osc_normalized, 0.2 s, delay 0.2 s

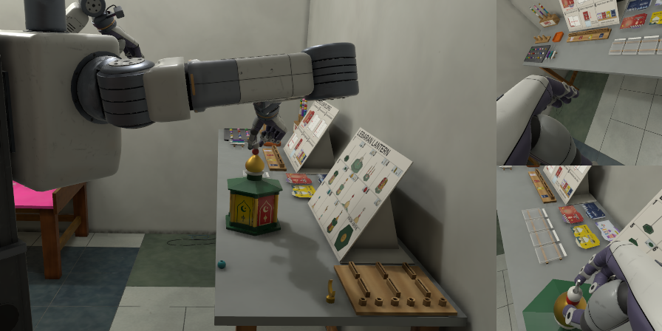R 599 -80 234, 0 45 -89, 100 0 0, 16, tips 15 25 124, 15 69 125, 7 43 74, -10 39 64, -21 38 58. L 503 368 404, 0 0 -100, -100 0 0, 96, tips 15 12 123, 21 -106 124, 4 -106 125, -13 -107 122, -28 -104 102. Base. Camera -420 -868 528, 75 60 -27, 63 -77 4

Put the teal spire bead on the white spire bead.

[-0.006, -0.104, 0.037, 0.000, 0.000, 0.000, 0.66, 0.000, 0.000, 0.000, 0.000, 0.000, 0.000, 0.000, 0.000, 0.000, 0.000, 0.000, 0.000, 0.000, 0.000, 0.000, 0.000, 0.000, 0.000, 0.000, 0.000, 0.000, -1.00, 0.000, 0.000, 0.000, 0.000, 0.000, 0.000, 0.000, 0.000, 0.000, 0.000, 0.000, 0.000, 0.000, 0.000, 0.000, 0.000, 0.000, 0.000]
